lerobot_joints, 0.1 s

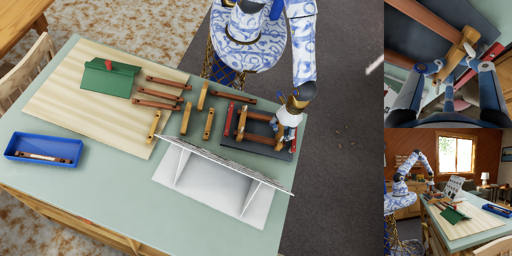R joints -10 38 9 102 -7 39 -58, 513 140 54, 1 2 -100, 17 99 2, 31, tips 0 -12 148, 23 19 147, -23 18 147. Torso joints 572. Base. Camera 1100 -248 1022, -51 4 -86, -4 100 7
{"j1.pos": -9.9, "j2.pos": 38.2, "j3.pos": 8.7, "j4.pos": 102.3, "j5.pos": -6.9, "j6.pos": 39.1, "j7.pos": -58.2, "grip.pos": 22, "thumb_x.pos": 0.0, "thumb_y.pos": -11.6, "thumb_z.pos": 147.8, "index_x.pos": 22.9, "index_y.pos": 18.6, "index_z.pos": 147.1, "middle_x.pos": -22.5, "middle_y.pos": 17.9, "middle_z.pos": 146.8, "t1.pos": 572.0, "forward.pos": 0.0, "left.pos": 0.0, "turn_left.pos": 0.0}

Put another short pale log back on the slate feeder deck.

{"j1.pos": -9.9, "j2.pos": 38.4, "j3.pos": 8.8, "j4.pos": 102.2, "j5.pos": -6.9, "j6.pos": 38.7, "j7.pos": -58.2, "grip.pos": 11, "thumb_x.pos": 0.0, "thumb_y.pos": 1.5, "thumb_z.pos": 140.8, "index_x.pos": 22.8, "index_y.pos": 16.1, "index_z.pos": 146.5, "middle_x.pos": -19.1, "middle_y.pos": 11.9, "middle_z.pos": 144.8, "t1.pos": 571.8, "forward.pos": 0.2, "left.pos": 0.2, "turn_left.pos": 0.0}
